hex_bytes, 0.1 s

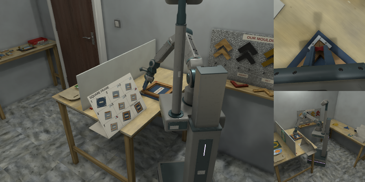R 26 918 1665, -39 92 -6, -14 1 99, 21. Base. Camera 972, -2 50 87, 100 4 0

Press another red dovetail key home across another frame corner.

7E5806815800800800FFF800800800
